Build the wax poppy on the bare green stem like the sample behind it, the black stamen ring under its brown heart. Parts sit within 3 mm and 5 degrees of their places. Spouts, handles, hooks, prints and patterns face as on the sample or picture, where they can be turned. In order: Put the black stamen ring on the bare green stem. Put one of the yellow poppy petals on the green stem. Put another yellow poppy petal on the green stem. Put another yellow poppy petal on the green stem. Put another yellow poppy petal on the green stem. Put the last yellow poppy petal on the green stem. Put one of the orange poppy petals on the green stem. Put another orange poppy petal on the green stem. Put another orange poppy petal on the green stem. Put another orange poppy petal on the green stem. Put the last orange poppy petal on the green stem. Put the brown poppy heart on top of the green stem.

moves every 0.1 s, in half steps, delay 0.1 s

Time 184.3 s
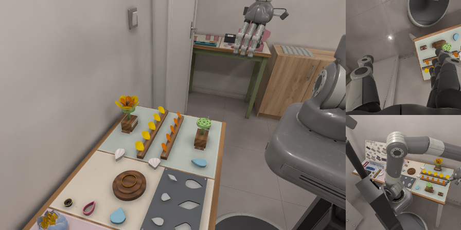C535 R585558470500600500439500421152t500408676i530590678m500590678r470590678e608454381

hold
Ri500503499r500503499
Ri500513494r500513494
Ri500520490r500520490
Ri500528482r500528482
Ri500522485r500522485
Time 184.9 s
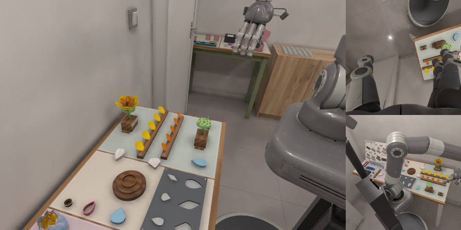C535 R585558470500600500439500421152t500408676i530605672m500590678r470605672e608454381

Ri500515489r500515489
Ri500508494r500508494
hold
Rt500501500m500499500
R490502491500508500500t500509500m500491500
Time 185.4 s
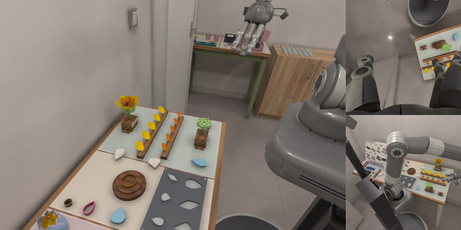C535 R585558470500600500439500421152t500407676i530624657m500590678r470624657e608454381

R475508479500518500500t500512500m500488500
R454512463500530500500t500511500m500489500
R437516448500544498500t500509499m500490499
R425520438498552498500t500508499m500489499
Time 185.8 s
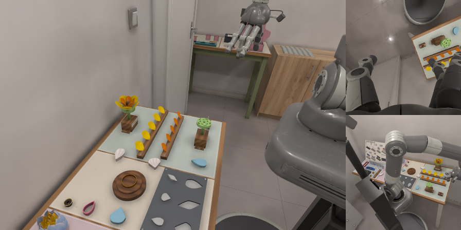C535 R578560464500600500425500433135t500419676i530623658m500577679r470623658e604453376

R421522436498554500500t500507500m500489500
R421522436498556502500t500507500m500488500
R421522436498556502500t500507500m500488500
R420522433498556500500t500508500m500488500
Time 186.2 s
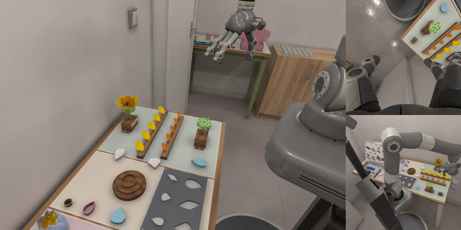C535 R560565450501600499404500471113t500427676i530623658m500564678r470623658e599452371

R420522433498558500500t500508500m500488500
R420522433498558502500t500508499m500488499
R421522436500556502500t500509500m500488495
R421522436500556502500t500509500m500488489
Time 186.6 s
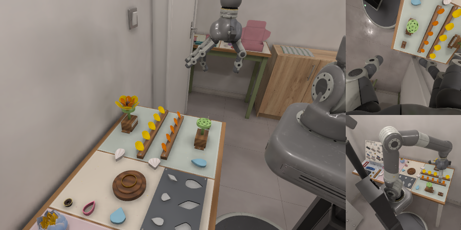C535 R544570437500600498400500510093t500434676i530623658m500551678r470623658e597452370

R419522435498556502500t500510500m500487483
R421522436498556502500t500510500m500489487
R423522436498556504500t500510499m500490492e485506521
R423522436500554504500t500511493m500497498
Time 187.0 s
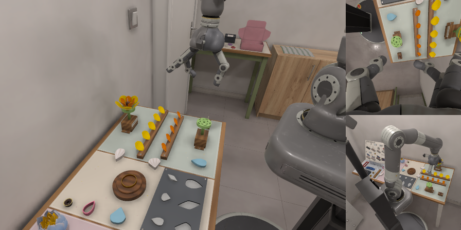C535 R526575422499600497414501551066t500445676i530623658m500534662r470623658e593453373

R425522438500554502500t500512488m500496499
R423522438498554502500t500512484m500498500
R423520438498556504500t500513487
R425520438500556504500t500510492
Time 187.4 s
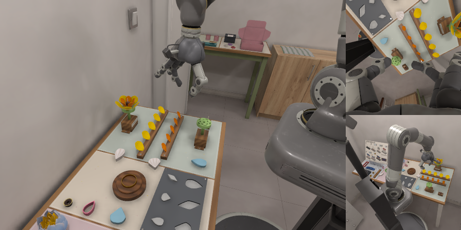C535 R509580408497600498442500582047t500459666i530623658m500529660r470623658e587455378

R423522436500556504500t500504500m500498499
R420522433500556502500t500499505i500499501m500491497r500499501
R420522433500556502500t500496502i500501499m500499500r500501499
R420522433500558504500t500500498m500502501
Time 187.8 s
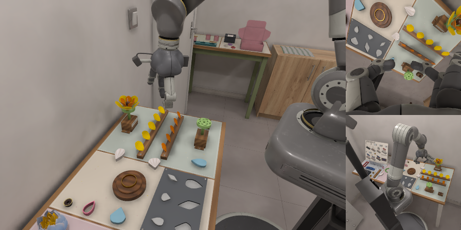C535 R489585392496600500488500599035t500467661i530623659m500524659r470623659e571460381

R420522433502558504500t500504496m500502501e432526494
R422522434502556502500t500509495i500498501m500492496r500498501
R422522434500556502500t500503499i500502498m500501500r500502498
R420522433500558504500i500504496m500503501r500504496
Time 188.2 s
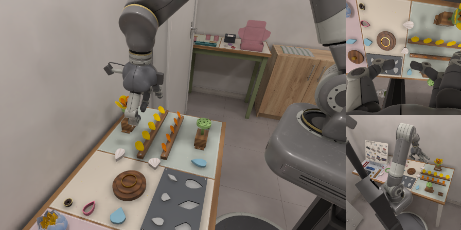C535 R471591377495600502532499595029t500471657i530620661m500523658r470620661e554467378

R421524436502556504500i500505496r500505496
R423526436502554502500i500505496r500505496
R423530436502552502500
R427536440502548502500e432554462
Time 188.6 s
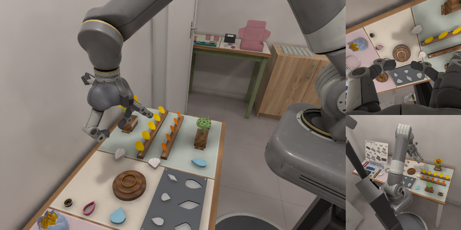C535 R454596362496600505569499572034t500470658i530624658m500528660r470624658e537477369

R431542444502542502500e436558464
R435548448500536504500e440562463
R441554451500530504500e446564463
R448560457502524502500e450568465
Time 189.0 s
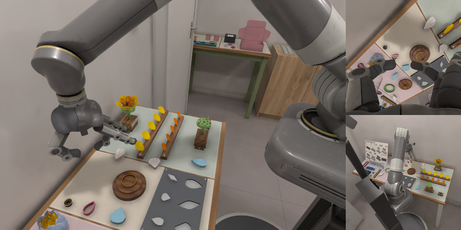C535 R440605351498600507587498550034t500470658i530623658m500528660r470623658e526487363

R456568466502514502500
R463574472500508502500
R471576476
R477570481
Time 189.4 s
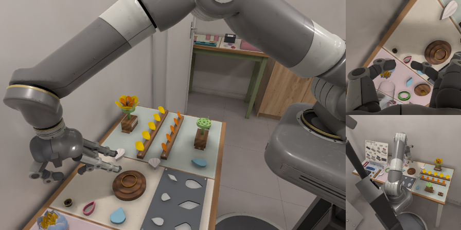C535 R430620342499600509593498538034t500470658i530623658m500528660r470623658e516504355

R483552487
R488532491
R494514498
R498506500
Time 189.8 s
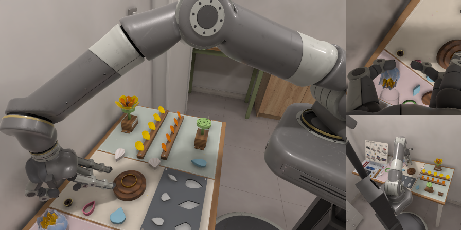C535 R426632339498600508593498537034t500470658i530623658m500528660r470623658e511515352

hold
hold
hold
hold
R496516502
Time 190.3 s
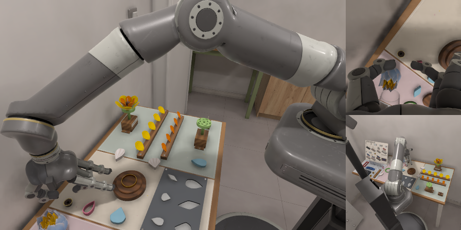C535 R425633339498600508593499538034t500470658i530623658m500528660r470623658e511515352

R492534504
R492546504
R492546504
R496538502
